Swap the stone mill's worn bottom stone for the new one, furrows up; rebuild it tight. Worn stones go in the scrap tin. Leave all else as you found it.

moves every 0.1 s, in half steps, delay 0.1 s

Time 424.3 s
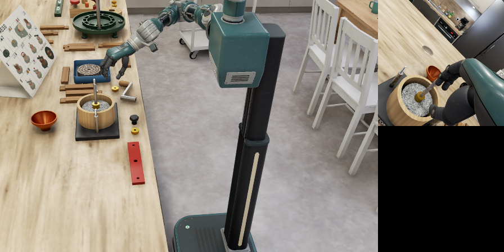C535 R437708623471594485419467452036t515521624i523573626m506571625r490540566l479540559e503674718

Rt500472498i493526497m500476460
Rt500479497i494517496m501488467
hold
Rm501500491
hold
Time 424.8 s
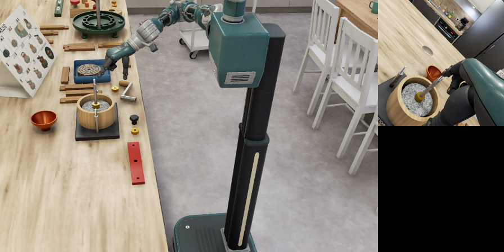C535 R437708623471594485419467452069t515489623i516602625m506543579r490540566l479539559e503674718

R504498495t500502501i499497501m500501497
R510498482498500499500t500508501i499491501
R518498460497502495500t500511501i499488500e473516482
R530498431493506489500t500514501i500489500e447536460
R538498409489508485500i500490500
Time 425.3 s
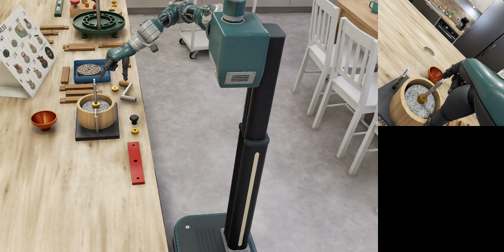C535 R439708619472595484418468453060t515493624i515594626m506544575r490540566l479539559e501676717

R544502399486510480500t500505499i500495500
R546508397484512479500t500503498i500496500
R547520398483512477500t500497500i500499500
R546532400481510476500t500511500i501486499m500500498r500500499l500500499e462566415
R542548407478510476500t500502500i500499500m500500499r499500500l500500501e483564425
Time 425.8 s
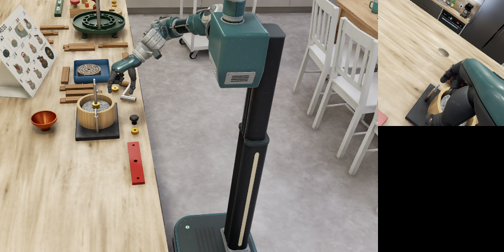C535 R449710594486595473409477464045t515505625i515585626m506544575r490540566l479539559e484693696

R538560412477510475500i500502500
R536574420475510476500t500501500i500502500r500500501
R534582426476508479500t500501500i500503500m500500501
R531590432477508481500
R529590435477508483500e546558471
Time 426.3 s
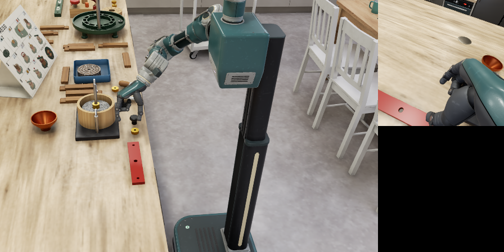C535 R459726572503589455404491475038t515509625i515581625m506544574r490540566l478539560e485710680

R528588437479506485500e546550471
R526582441482504487500e543544471
R523562454488502492500
R516542469493502496500
R509520484
